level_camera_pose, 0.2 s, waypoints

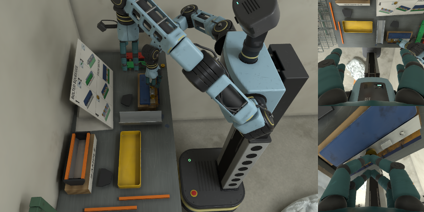R -14 1042 942, 9 99 -5, 50 0 86, 0, tips 19 -6 130, 19 4 130, -19 5 131, -19 -5 131. L -90 581 662, 0 100 0, -5 0 100, 112, tips 19 66 131, 19 -66 131, -19 -66 131, -19 66 131. Base. Camera 1125, 1 80 61, 100 -1 0
R496761485509599495550500586000t500500500i500500500m500500500r500500500 L477645416500600500495500600112t500500500i500500500m500500500r500500500 B500500500

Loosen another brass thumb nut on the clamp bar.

R494760483503600491594500535000t500515493i500475485m500475485r500526483
